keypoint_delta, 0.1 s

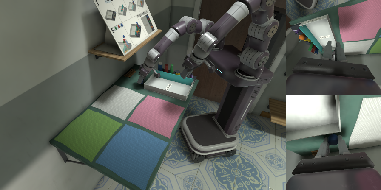R -22 656 953, -36 92 18, -46 -1 -89, 31. L 218 488 755, -22 93 30, -80 1 -60, 15. Base. Camera 704, -1 64 77, 100 1 0

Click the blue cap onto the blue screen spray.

R517475509484498473512498528 L500500500500500500500500500
